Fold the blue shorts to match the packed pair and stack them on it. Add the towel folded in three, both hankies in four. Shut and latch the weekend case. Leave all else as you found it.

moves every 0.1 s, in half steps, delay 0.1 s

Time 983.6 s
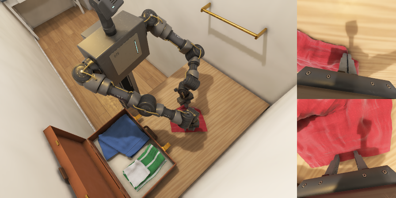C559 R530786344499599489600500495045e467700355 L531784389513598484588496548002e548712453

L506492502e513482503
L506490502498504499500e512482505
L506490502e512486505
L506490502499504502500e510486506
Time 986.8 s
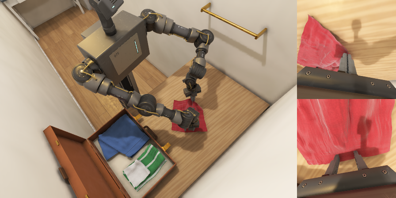C559 R530786344499599489600500495045e467700355 L543771395513597479596493526002e561692463

L509498505500504500500e506486505
Le504488501
hold
hold
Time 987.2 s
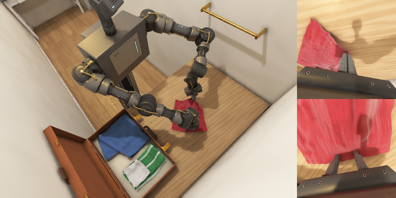C559 R530786344499599489600500495045e467700355 L544771396512597478597493524002e562689463

hold
hold
L500498503500502500516
L500496506499504502526
L496492507500508503500
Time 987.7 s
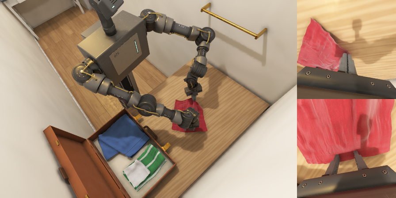C559 R530786344499599489600500495045e467700355 L544771396512597478597493524002e562689464

L491490508499510504532
L483490504500514506500
L479492506500516506506
L478494505502516504500
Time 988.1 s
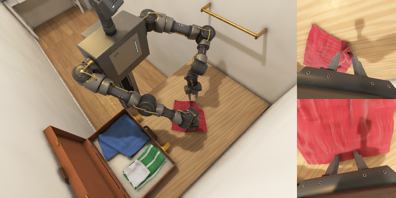C559 R530786344499599489600500495045e467700355 L542769398508597477599496516041e563688466

L476498506502512504500
L478502505502510504500
L476504503503510503503
L479506500503510503500
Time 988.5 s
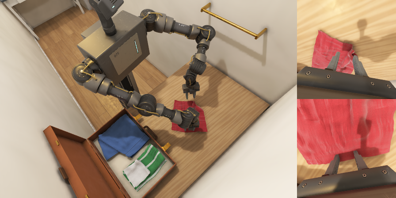C559 R530786344499599489600500495045e467700355 L538768399503597477600498508044e563688467

L480508499503510503500
L486510498
L490508499502504501500
L496504499
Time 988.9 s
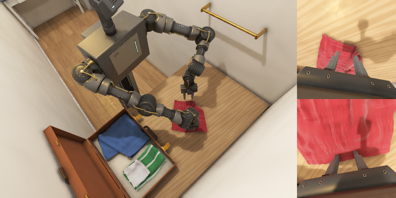C559 R530786344499599489600500495045e467700355 L534770399501598479600499502044e563689465

L498500499500502500500
hold
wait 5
L503502500
hold
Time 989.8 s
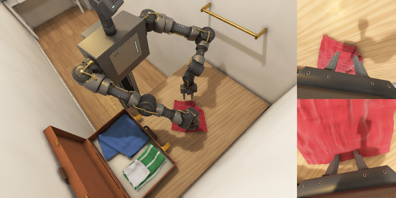C559 R530786344499599489600500495045e467700355 L534770399501598479600500501044e562689465

hold
hold
R500498500503498497500 L501500496496502499500
R500490500502496494500 L504502493493506496500
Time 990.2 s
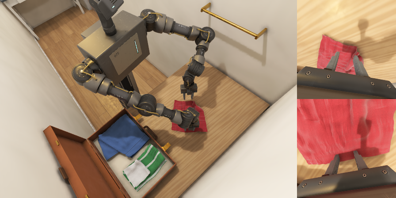C559 R530786344499599489600500495045e467700355 L534770399501598479600500501044e562689465

R498480499503492490500 L503502490491512495500
R497474500504488485500 L504502485490518494500
R495474503506480481500 L506502484492522494500
R493478505506476481500 L508502481495526493500
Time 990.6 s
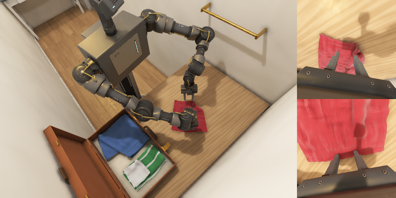C559 R530782344508599492600492502045e461705349 L535771397502596473600496492044e563690467

R489482507506472481500 L511502478495528493500
R488484508506472481500 L512500476495528493500
R485486511501472483500 L514500478498530493500
R484486513496470486497 L514500478499532492497
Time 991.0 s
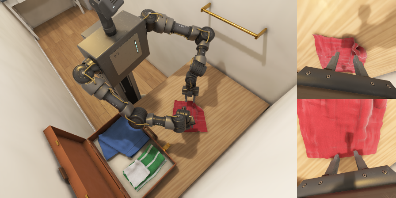C559 R528779345523597498596478520045e451713342 L537771392501595470596491473044e563691467

R481488513493470489497 L515500479501532493500
R479488516492468491500 L517500477501532493500
R476488519492468491500 L518498476502534491500
R475488520492468491500e467516483 L518500476502534491500
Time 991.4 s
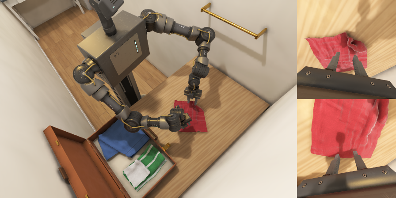C559 R525776348530595499588473538042e444718339 L540771388499595470588487455041e562689464

R475490523492468491500e469512481 L518500476502534491500
R476490522491470489500e468506476 L519500474502532491500
R478494523491470489500e469502471 L521498476501532490500
R478494523491468492500e475494468 L519498477502534491500
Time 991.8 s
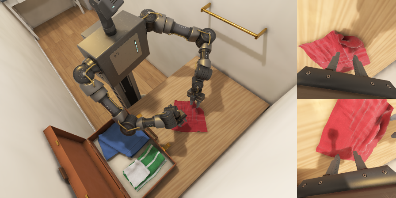C559 R519774353537593500574470560042e437721335 L544771383498596472572482433041e562687459

R479498524491468495500e486484470 L518500479504534493500
R481498523490468499500e499476473 L517500477507532495500
R482500524489470504500e512470479 L515502479508532496500
R483500523486470507500e524466484 L517502480511532496500
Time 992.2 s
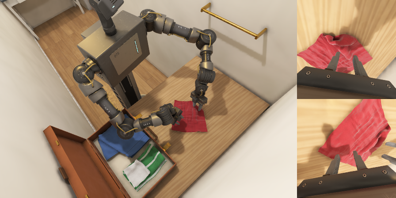C559 R515773358539592502558473577042e433719329 L547771378496597476554482418041e561684453

R485502524488470508500e530462489 L517502480511532496500
R486502525488470508500e532462493 L516504482511532496500
R486502525487470510500e534462497 L516506482511532496500
R488504527487470510500e537462500 L517508483514532496500
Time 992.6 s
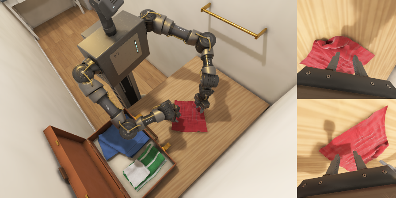C559 R512774363534594501542484589042e438712326 L551772374494599485534487407041e558681443

R491506526487470510500e539462504 L517506483512532495500
R491506526488472508500e539462507 L516506482511532496500
R492504525488474508500e536464510 L514506483511528496500
R493504523489476507500e535464511 L514504486510524498500
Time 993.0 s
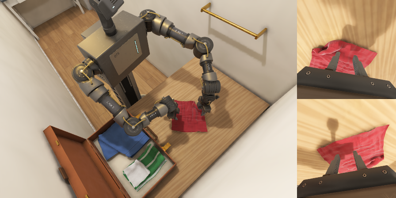C559 R510775368528596499524494597042e446704327 L554773371494600494512495401041e552678431

R497504516490482505500e528472511 L511504491507520498500
R498504512495488503500e520478507 L507504495504514498500
R499502507 L503502497
R500500503500496500500 L501500498501502498500
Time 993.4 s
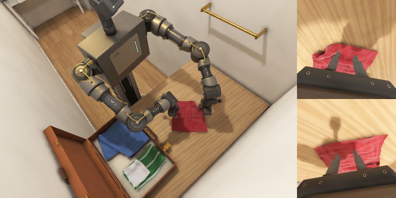C559 R510776371526597497513500599042e452699329 L556774369495600499500499400041e546678423

R499500502500498500500
hold
hold
hold
hold
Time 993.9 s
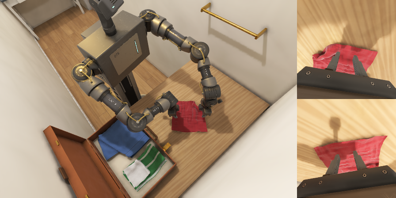C559 R510776371526597497511500599042e452698329 L556774369495600500499500400041e546678422

hold
R500500500
L499500502
hold
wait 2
